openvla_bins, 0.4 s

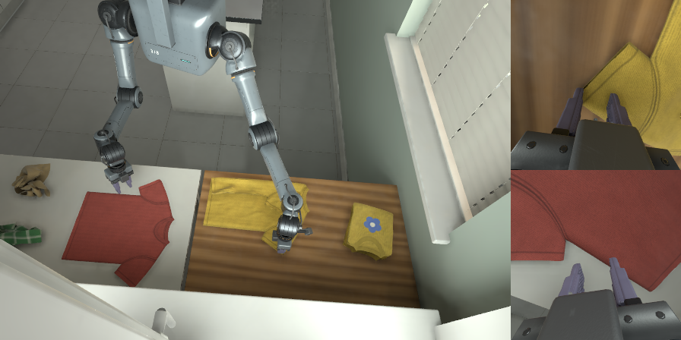R -556 71 1400, -11 66 74, -71 47 -53, 40. L 105 305 1340, -5 53 84, 8 -84 54, 38. Base. Camera 2093, 5 -53 -84

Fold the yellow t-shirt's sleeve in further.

128 128 128 128 128 128 109 128 130 130 128 128 128 102 128 128 128
